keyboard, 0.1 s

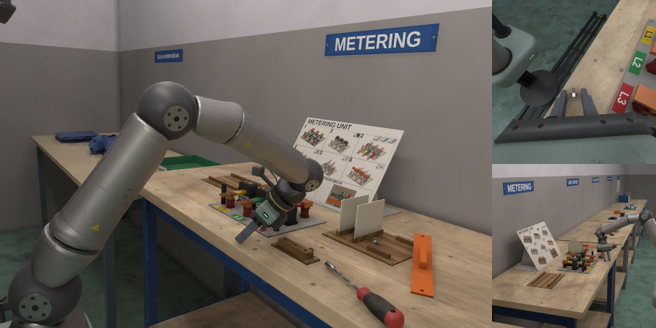R 9 368 892, -61 76 21, 33 0 94, 26. Base. Camera 385, 1 21 98, 100 -4 0

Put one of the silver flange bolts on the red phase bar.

> d1 x26
